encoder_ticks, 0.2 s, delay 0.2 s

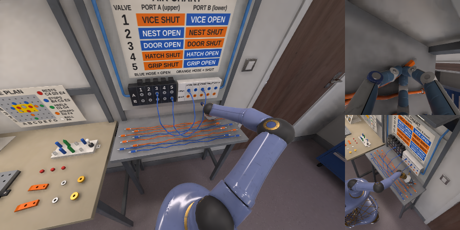R joints -115 -56 -114 100 -108 52 148, 641 -285 20, 53 -45 -71, -28 -89 35, 0, tips 0 -8 148, 5 3 147, -8 7 149. Torso joints 424. Base. Head -10 41. Camera 23 136 617, 74 -13 -66, -18 -98 0
737,1407,753,3183,821,2638,3731,0,0,-8,148,5,3,147,-8,7,149,424,0,0,2048,1933,2515

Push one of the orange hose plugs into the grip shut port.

748,1430,776,3183,858,2646,3705,0,0,2,143,-5,-3,141,5,-3,141,424,0,0,2048,1933,2515
